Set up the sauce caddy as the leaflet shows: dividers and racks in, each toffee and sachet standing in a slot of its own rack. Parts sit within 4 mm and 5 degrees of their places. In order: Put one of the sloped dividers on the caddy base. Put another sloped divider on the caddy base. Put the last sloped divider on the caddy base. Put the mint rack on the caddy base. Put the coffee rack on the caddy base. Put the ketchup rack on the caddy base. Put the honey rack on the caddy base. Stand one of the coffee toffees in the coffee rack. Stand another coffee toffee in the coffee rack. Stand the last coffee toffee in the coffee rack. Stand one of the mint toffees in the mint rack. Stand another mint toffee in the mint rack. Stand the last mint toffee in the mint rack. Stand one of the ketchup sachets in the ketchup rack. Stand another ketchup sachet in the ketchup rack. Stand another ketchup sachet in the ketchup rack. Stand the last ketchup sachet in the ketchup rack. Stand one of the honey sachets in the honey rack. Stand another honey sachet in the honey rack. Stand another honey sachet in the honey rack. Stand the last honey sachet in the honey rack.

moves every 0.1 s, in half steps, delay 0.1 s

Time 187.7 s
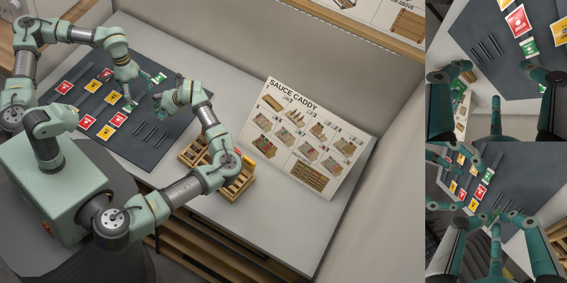C556 R486847508458586530579551467015t500484647i513508646m487508646e535801424 L455849534526594480424533556090t500553647i546473647m454474647e369793543

R624532392526398449500 L446480552
R630534387525390450500 L471488528
R630536387522386450500m501497499
R627536386519384455500t500507497i498495498m502496498
R618540394514390459500i497495498 L499496498500500500500
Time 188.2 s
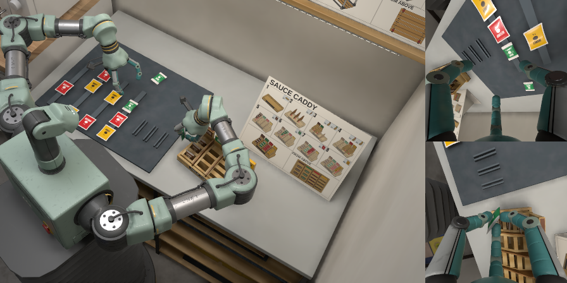C556 R510854486471594519591521537015t500484647i513508646m487508646e543795406 L448847541526594480424533556090t500553647i546473647m454474647e363792542

R602546406511402466500
R573554434506430475500
R544560459503458485500i498495498
R520550480
R507536489500492497500
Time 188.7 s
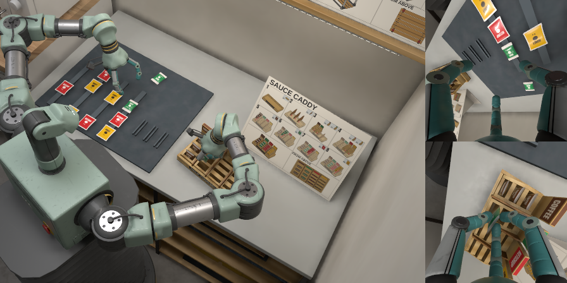C556 R524864474479597512567506574015t500484647i513508646m487508646e546795398 L448847541526594480424533556090t500553647i546473647m454474647e362792542

hold
R500506497
hold
hold
hold
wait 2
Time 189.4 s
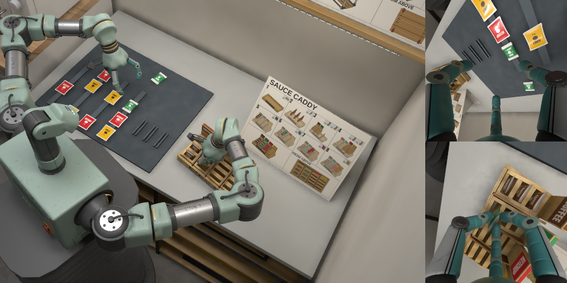C556 R525867473479597511566505575015t500484647i513508646m487508646e546796398 L448847541526594480424533556090t500553647i546473647m454474647e363792542

R497500500496498501500
R497502500492496503500
R497506500490494503500
R497510500490494503500
R497518500
R500524497
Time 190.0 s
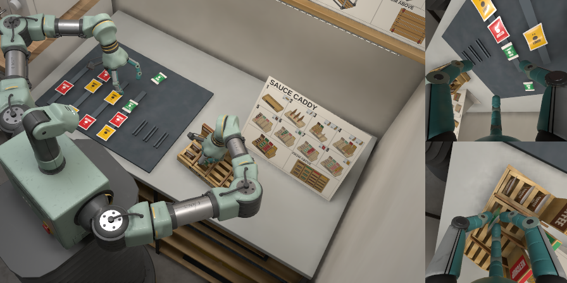C556 R524868474478597506564510576015t500484647i513508646m487508646e545796402 L448847541526594480424533556090t500553647i546473647m454474647e363792542

R504522492
R507516489496500498500
R505510494490500490500
R497508500481500479500
R491512507476500473500i499496499m500497500
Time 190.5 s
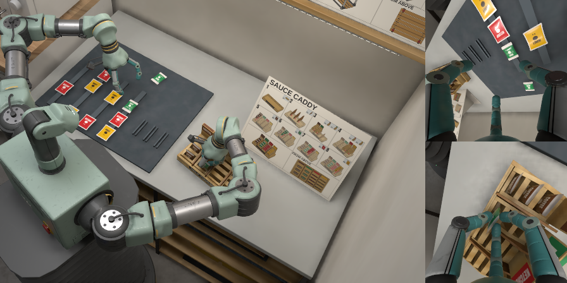C556 R525872473479598502563512576015t500484647i513508646m487508646e544797404 L448847541526594480424533556090t500553647i546473647m454474647e362792542

R486516511475500471500
R489516509
R491514505490500487500
Rt500506497i499497499m500497499
hold
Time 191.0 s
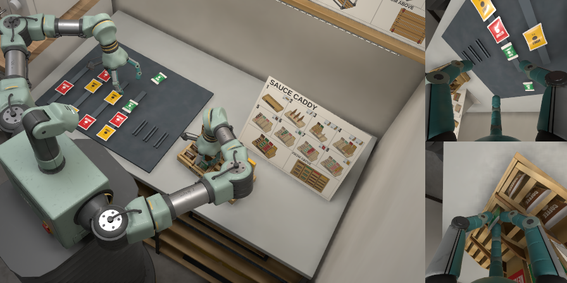C556 R524875475493599489565513575015t500484647i514508646m487508646e540795414 L448847541526594480424533556090t500553647i546473647m454474647e363792542

hold
Ri498496499
Rt500507497i498495498m501496499
Ri497495498
Rt500506498i498496499m501497499
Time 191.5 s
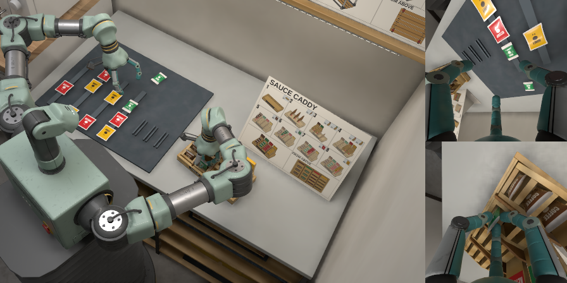C556 R523876475494599489565512575015t500484647i513508646m487508646e540795415 L448847541526594480424533556090t500553647i546473647m454474647e363792542

R499500496504500499500t500502500i500499500m500499500
R501500494509502498500t500499500i501501500m499501500
R502500496512504496500t500498499i502501500m498501500
R502500496512504496500t500504498i500499500m500499500
Rt500508497i496497498m504497498
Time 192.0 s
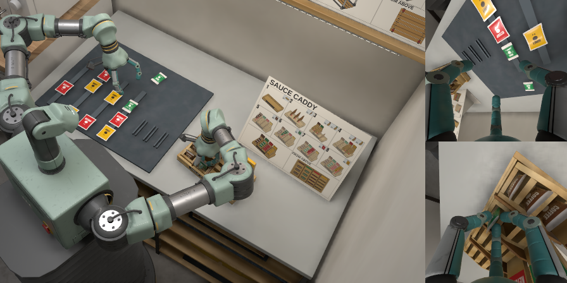C556 R524876474495600494566508574017t500482647i514509645m487508646e541795412 L448847541526594480424533556090t500553647i546473647m454474647e363792542

R502498496506504498500t500509497i495496498m505497498
Rt500507498i495496498m505497498
R500496497502504499500
R500496497500508500500m503496498
R500496497500512500500
